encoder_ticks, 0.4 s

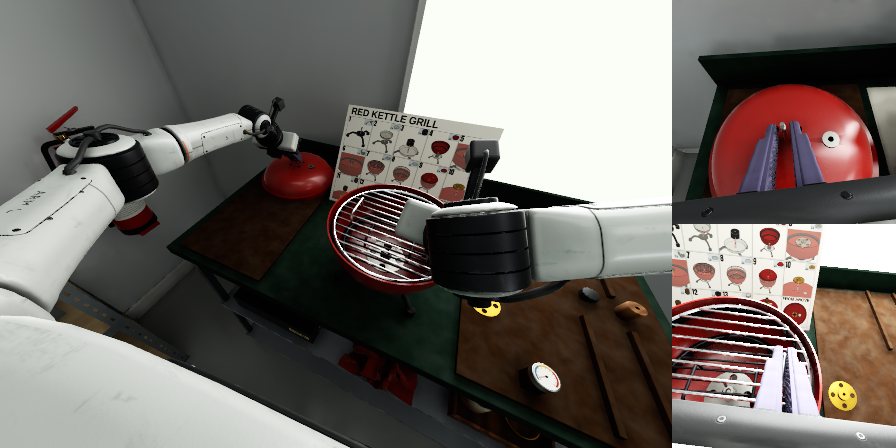R joints 105 19 -99 127 -127 100 117, 474 -63 203, 76 -11 -64, -16 -99 -3, 5. L joints 84 39 -92 47 -101 40 17, 778 401 99, 69 2 -72, 4 -100 0, 17. Torso joints 371. Base. Camera 146 27 501, 66 23 -72, 33 -94 0
3239,2265,918,3494,607,3186,3376,5,3000,2488,1004,2585,896,2502,2237,17,371,0,0,2048

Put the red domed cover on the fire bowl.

3234,2264,914,3493,600,3185,3379,20,2994,2480,1006,2570,902,2497,2227,0,371,0,0,2048
